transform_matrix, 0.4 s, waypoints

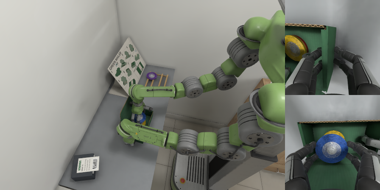R 552 -10 79, -1 -1 -100, 7 100 -1, 77, tips 19 -49 147, 18 44 146, -18 44 146, -18 -48 146. L 559 123 17, 0 -24 -97, 4 97 -24, 4, tips 18 10 146, 18 -11 146, -18 -11 147, -18 8 145. Base. Camera 366 562 1016, 17 -62 -77, -97 -26 -1
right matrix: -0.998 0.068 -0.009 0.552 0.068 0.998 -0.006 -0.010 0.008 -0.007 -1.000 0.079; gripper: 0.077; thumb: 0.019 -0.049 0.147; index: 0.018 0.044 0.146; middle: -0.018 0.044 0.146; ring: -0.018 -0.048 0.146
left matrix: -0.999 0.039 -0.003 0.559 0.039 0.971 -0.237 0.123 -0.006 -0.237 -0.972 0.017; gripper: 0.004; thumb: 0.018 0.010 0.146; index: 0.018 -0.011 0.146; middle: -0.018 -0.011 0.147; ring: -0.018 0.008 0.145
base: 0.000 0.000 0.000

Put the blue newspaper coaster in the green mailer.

right matrix: -0.998 0.068 -0.001 0.552 0.068 0.998 0.002 -0.004 0.001 0.002 -1.000 0.029; gripper: 0.062; thumb: 0.019 -0.040 0.147; index: 0.018 0.024 0.144; middle: -0.018 0.024 0.144; ring: -0.018 -0.024 0.144
left matrix: -0.999 0.039 -0.006 0.559 0.039 0.971 -0.238 0.122 -0.004 -0.238 -0.971 0.017; gripper: 0.000; thumb: 0.018 -0.001 0.142; index: 0.018 0.009 0.136; middle: -0.018 0.010 0.138; ring: -0.018 -0.013 0.133
